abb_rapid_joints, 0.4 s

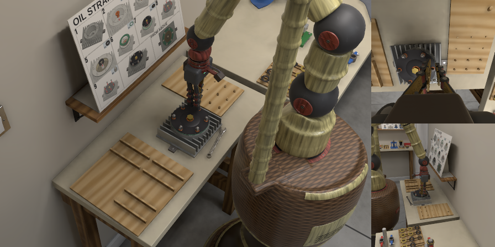R joints -25 -3 45 115 1 23 -4, 368 159 92, 0 0 -100, 46 -89 0, 13. Torso joints 262. Camera -601 755 1329, 56 -32 -77, -47 -88 3
MoveAbsJ [-24.7,-2.7,45.0,114.7,0.8,22.8,-3.7], vmax, fine, tool0;
g_MoveTo 12.9;
Set_torso [262.4];

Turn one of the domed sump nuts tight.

MoveAbsJ [-26.0,-6.3,46.1,119.4,-0.1,20.2,-1.5], vmax, fine, tool0;
g_MoveTo 13.0;
